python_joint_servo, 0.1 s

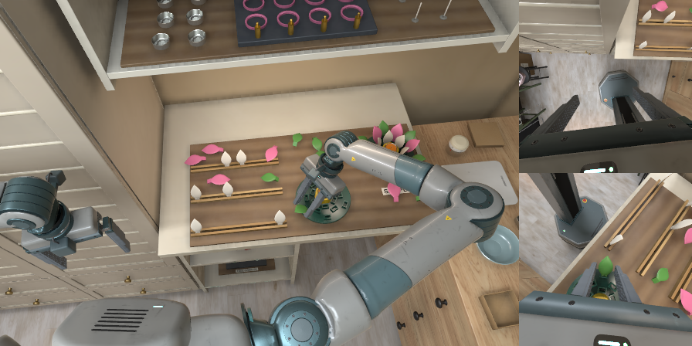R joints 101 78 -116 113 -69 70 -83, 439 -391 56, -14 39 -91, 94 35 1, 43. L joints 117 37 -77 137 -54 93 -77, 343 139 322, 0 0 -100, 0 -100 0, 128. Torso joints 719. Base. Camera -17 -174 1120, 50 -10 -86, -26 -97 -4
right.servo_j([1.766, 1.362, -2.031, 1.979, -1.203, 1.213, -1.453])
right.gripper.move(0.043)
left.servo_j([2.041, 0.648, -1.352, 2.384, -0.949, 1.626, -1.345])
left.gripper.move(0.128)
torso.move(0.719)
base.move(0.000, 0.000, 0.000)

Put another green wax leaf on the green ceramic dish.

right.servo_j([1.786, 1.364, -2.017, 1.973, -1.193, 1.247, -1.439])
